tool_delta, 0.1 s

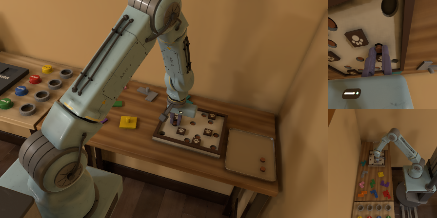R 89 689 745, -1 100 1, -96 -1 29, 15. Base. Camera 726, 5 65 76, 100 -7 0

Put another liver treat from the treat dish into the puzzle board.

R500500503500500500496 B500500500
